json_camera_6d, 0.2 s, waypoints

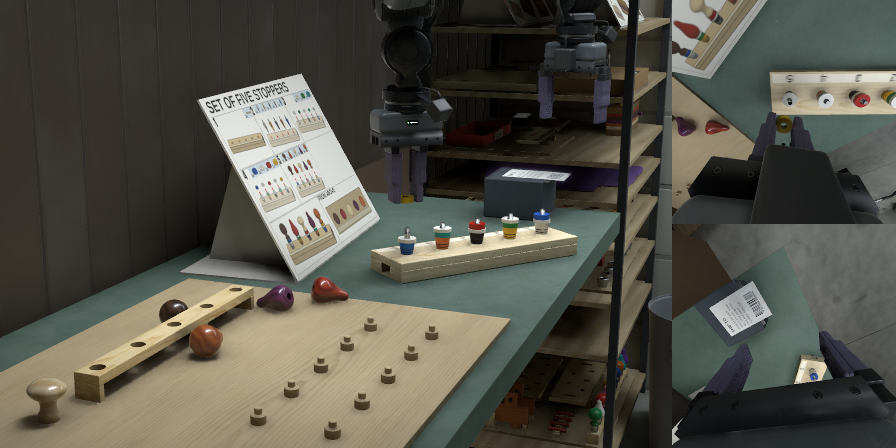R 414 -193 1816, 1 97 23, 76 15 -64, 94. L 102 -45 1521, 1 97 23, 96 -7 29, 24. Base. Camera 439, -1 -97 -23
{"right": {"position": [0.414, -0.193, 1.816], "rotation": [0.654, -0.182, 0.735, 0.757, 0.147, -0.637], "gripper": 0.094}, "left": {"position": [0.102, -0.045, 1.521], "rotation": [-0.294, -0.219, 0.930, 0.956, -0.073, 0.285], "gripper": 0.024}, "base": [0.000, 0.000, 0.000]}

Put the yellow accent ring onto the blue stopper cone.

{"right": {"position": [0.414, -0.194, 1.815], "rotation": [0.653, -0.180, 0.735, 0.757, 0.150, -0.636], "gripper": 0.094}, "left": {"position": [0.106, -0.040, 1.537], "rotation": [-0.294, -0.219, 0.931, 0.956, -0.077, 0.284], "gripper": 0.000}, "base": [0.000, 0.000, 0.000]}
